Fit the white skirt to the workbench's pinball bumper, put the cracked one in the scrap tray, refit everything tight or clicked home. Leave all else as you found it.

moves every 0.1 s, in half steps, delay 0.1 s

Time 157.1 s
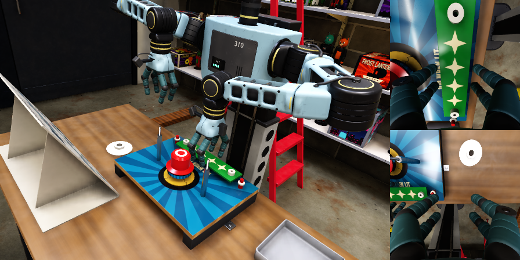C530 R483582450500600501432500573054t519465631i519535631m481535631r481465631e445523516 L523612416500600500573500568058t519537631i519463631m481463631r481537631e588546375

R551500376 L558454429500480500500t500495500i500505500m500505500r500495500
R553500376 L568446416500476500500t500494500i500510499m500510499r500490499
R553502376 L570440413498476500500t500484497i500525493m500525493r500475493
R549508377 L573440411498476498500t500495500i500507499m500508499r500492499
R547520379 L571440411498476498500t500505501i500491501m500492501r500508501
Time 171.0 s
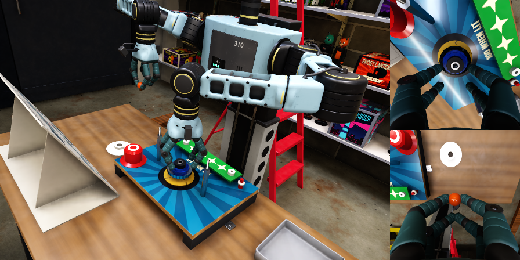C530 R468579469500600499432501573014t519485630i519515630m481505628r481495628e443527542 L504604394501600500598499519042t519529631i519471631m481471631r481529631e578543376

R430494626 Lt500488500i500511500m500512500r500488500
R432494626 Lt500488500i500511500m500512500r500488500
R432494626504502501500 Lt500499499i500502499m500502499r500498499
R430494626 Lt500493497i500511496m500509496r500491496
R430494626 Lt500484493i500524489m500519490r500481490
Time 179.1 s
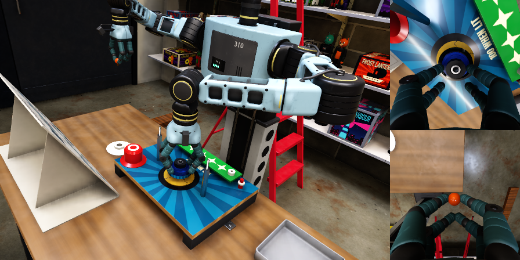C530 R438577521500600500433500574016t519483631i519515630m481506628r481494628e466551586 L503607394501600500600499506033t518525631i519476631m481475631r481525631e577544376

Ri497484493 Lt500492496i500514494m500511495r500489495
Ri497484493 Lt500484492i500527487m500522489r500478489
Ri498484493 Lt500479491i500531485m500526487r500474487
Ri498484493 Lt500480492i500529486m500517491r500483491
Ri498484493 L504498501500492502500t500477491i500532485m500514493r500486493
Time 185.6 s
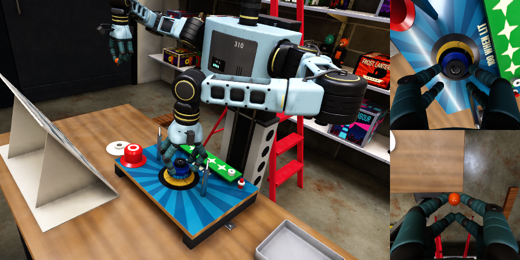C530 R438577521500600500433500574015t519483631i519515631m481506628r481494628e466551586 L504606394500600501598500522040t519528631i519472631m481472631r481528631e578544376

Ri497485494 Lt500499499i500503499m500503499r500497499
Ri497484494 Lt500493497i500512496m500510496r500490496
Ri497484494 Lt500485494i500525489m500521490r500479490
Ri497484493 L502500500t500480492i500531485m500526486r500474486
Ri497484493 Li500529486m500519490r500481490
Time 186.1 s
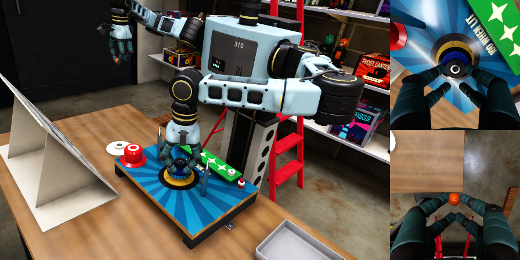C530 R438577521500600500433500574016t520484631i519515631m481506628r481494628e466551586 L503606393500600501600500501028t519523630i519479631m481488628r481512628e577544376

Ri497484493 Lt500477491i500532484m500516492r500484492
Ri497484493 Lm500515492r500485492
Ri497484493 L502498498
Ri497484493 L505498497
Ri497484493
Ri497484493
Ri498484493
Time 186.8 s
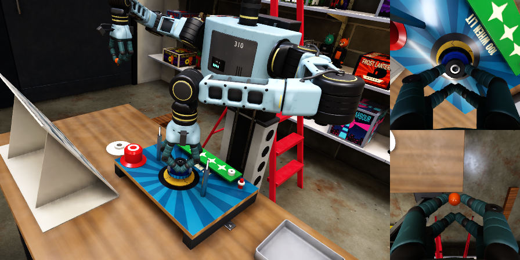C530 R438577521500600500433500574015t520483631i519515631m481506628r481494628e466551586 L503606393500600500600500501027t519521630i519479630m481495626r481505625e578544376

Ri498484493
Ri498484493
Rt499510497i498484493 L508498499500476500500
Ri498484493 L514498500500432500500
Ri498484493 L520498503500392500500
Ri498485494 L523498507500368500500
Ri498485494 L523498511500362500500e510494499
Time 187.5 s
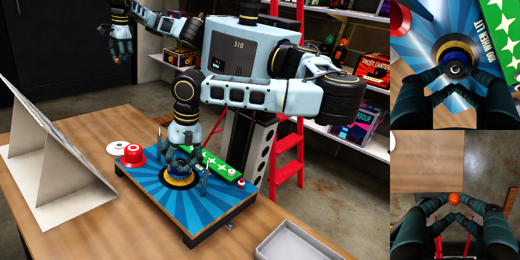C530 R438577521500600500433500574016t519483631i519515630m481506628r481494628e466551586 L505606394500600500595500531027t519521630i519479630m481495626r481505625e579544376

Ri498485494 L520498515500360500500
Ri498484494 L516498518500360500500
Ri498484494 L511500520500360500500
Ri498484494 L507498521500360500500
Ri498484493 L503498523500360500500e492498501
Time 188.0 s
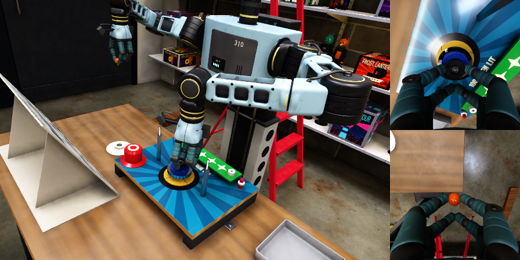C530 R438577521500600500433500574016t519483631i519515631m481506628r481494628e466550586 L508606397500600500523500597027t519521630i519479630m481495626r481505625e581544376

Ri498484493 L497498520500360500500e490494501
Ri498484493 L493500519500360500500e484494502
Ri498484493 L490498517500360500500
Ri498484493 L486498514500360500500
Ri498484493 L485498510500360502500
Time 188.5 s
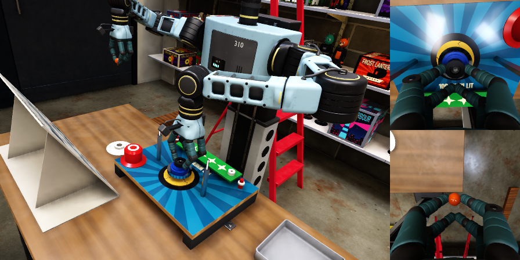C530 R438577521500600500433500574016t519483631i519515631m481506628r481494628e466550586 L506606401500600500428501569027t519521630i519479630m481495626r481505625e578543376

Ri498484494 L483500506500360502500
Ri498484494 L482500502500360502500e481496504
Ri498484493 L480498497500362500500
Ri498484493 L483498492500362500500
Ri498484493 L484498488500362500500
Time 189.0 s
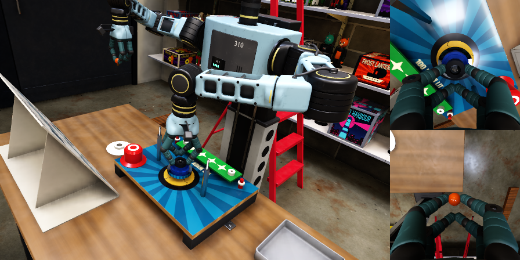C530 R438577521500600500433500574016t519483631i519515631m481506628r481494628e466550586 L502606402500600500404500474027t519521630i519479630m481495626r481505625e574543377

Ri498484493 L486500484500360502500t500478492i501533483
Ri498484493 L490500483500360502500
Ri497484493 L495498479500360502500e496496501
Ri497484493 L499500478500360500500
Ri497484493 L503500476500360500500
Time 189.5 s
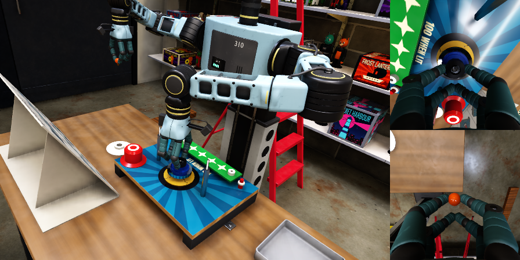C530 R438577521500600500433500574016t519483631i519515631m481506628r481494628e466550586 L499606399500600500473500404027t519521630i519479630m481495626r481505625e572544377

Ri497484493 L507500479500362500500
Ri497484493 L509500481500386500500t500489497i500518494m500508496r500492496
Ri497484493 L508500489500430500500t500499500i500499500m500501500r500500499
Ri497484493 Lt500502500i500498500m500498500r500502500
Ri497484493 L502500498t500504500i500496500m500496500r500504500
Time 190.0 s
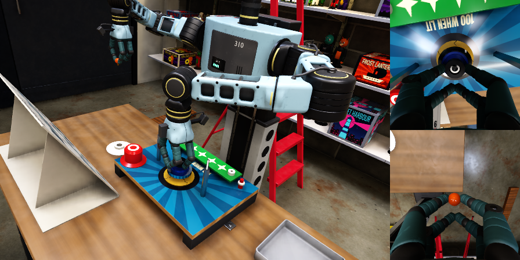C530 R438577521500600500433500574015t519483631i519515631m481506628r481494628e466550586 L500606395500600500558500419028t519522630i519478631m481494626r481506626e574543377

Ri497484493 Lt500508500i500494500m500486502r500513502
Ri497484493 Lt500508501i500493500m500483504r500516504
Ri497484493 L501498504500524500500t500503501i500497500m500484504r500516504
Ri497484493 L499498510500568500500m500489503r500511503
Ri497484493 L498498518500608500500m500493502r500507502e490494503
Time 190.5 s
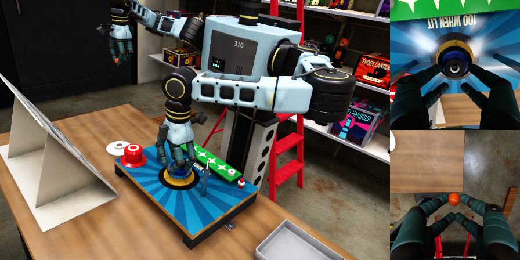C530 R438577521500600500433500574015t519483631i519515631m481506628r481494628e466550586 L499606395500600500559500419044t519530631i519470631m481479629r481521629e574543377

Ri497484493 L497500522500632500500r500504501
Ri497484493 L501500522500638500500
Ri497484493 L505500523500640500500r500502500
Ri497484493 L511498522500638502500m500499500
Ri497484493 L516498518500638502500
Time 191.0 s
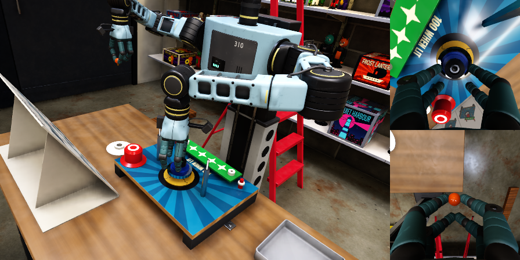C530 R438577521500600500433500574015t519483631i519515631m481506628r481494628e466551586 L499606399501600500473500404042t519529631i519471631m481472631r481528631e572543377

Ri497484493 L518498515500638500500
Ri497484493 L521500511500640500500e512494498
Ri497484493 L523500509500640500500
Ri497484493 L524500503500638500500
Ri497484493 L524498499500638500500
